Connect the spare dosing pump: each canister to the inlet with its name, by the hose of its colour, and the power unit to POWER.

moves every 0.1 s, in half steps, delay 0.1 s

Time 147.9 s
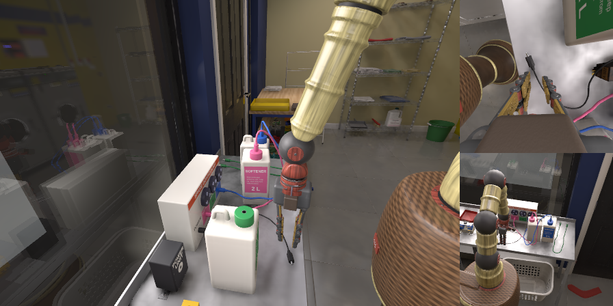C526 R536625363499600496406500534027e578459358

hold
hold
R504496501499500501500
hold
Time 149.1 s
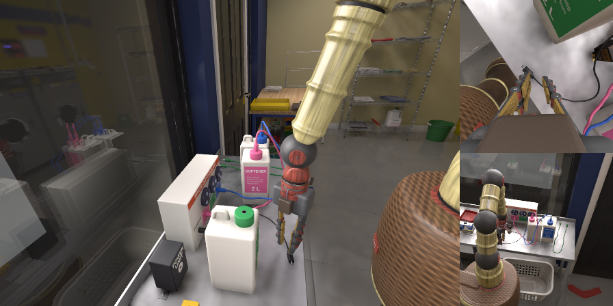C526 R535625359496600496433500574027e577459356

R503498497500560500500
R503498497500560500500
R504498496500560500500
R501496496500560503500
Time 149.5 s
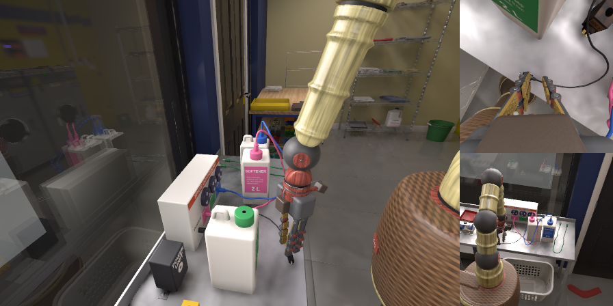C526 R535626358495600498470500595027e576458354

R504498496500560500500
R504498496500560500500
R503498497500560500500
R501496496500560500500
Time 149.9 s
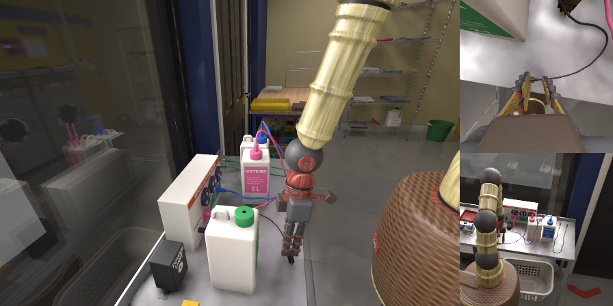C526 R535626357495600501512500599027e575458353

R503498497500560500500
R501498496500562500500
R504498496500562500500
R504496496500560500500
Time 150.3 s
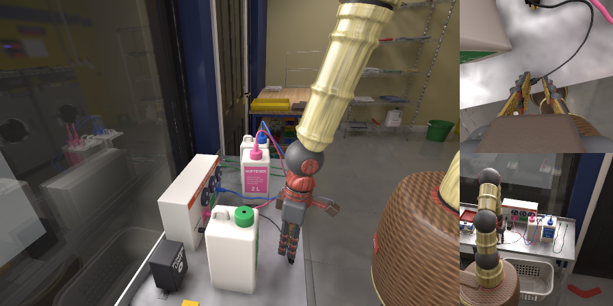C526 R535626356496600503548500588027e575458352

R504496496501560501500
R501496496501560501500
R501498496499560501500
R503498497499560501500
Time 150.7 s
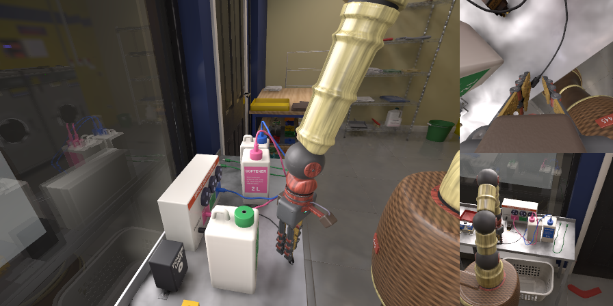C526 R535626355497600505583500555027e576459350

R504498496500560500500
R503496494500560500500
R503496494500560500500
R504498496500560500500
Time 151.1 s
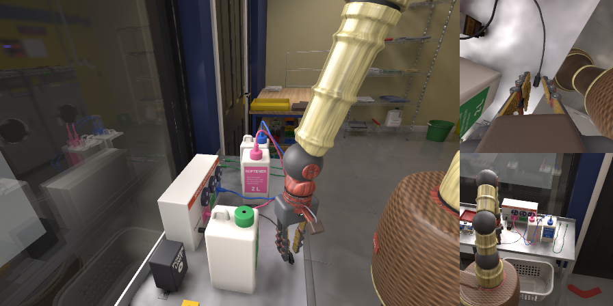C526 R535626354499600505598500521027e577460349

R503498497500560500500
R504498496500560500500
R501496496499556501500e491504498
R503496497500536503500
